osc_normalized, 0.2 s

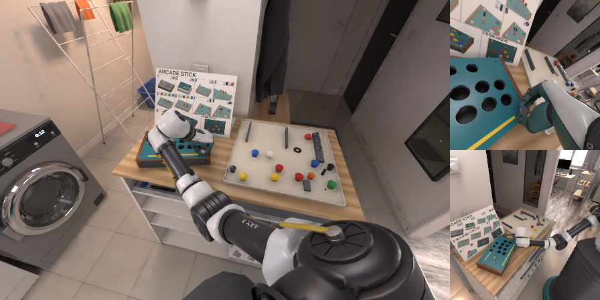R 565 -330 76, 1 0 -100, -1 -100 0, 13, tips 15 34 123, 24 60 125, 6 62 125, -10 42 56, -22 42 51. Base. Head -38 42. Camera 73 -55 610, 57 -45 -69, -61 -79 2

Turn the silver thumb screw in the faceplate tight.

[0.002, 0.004, -0.004, 0.004, -0.001, 0.021, 1.00, -0.004, -0.064, 0.019, 0.009, 0.030, 0.007, 0.003, 0.047, 0.013, 0.000, 0.000, 0.000, 0.000, 0.000, 0.000, 0.000, 0.000, 0.000, 0.000, 0.000]
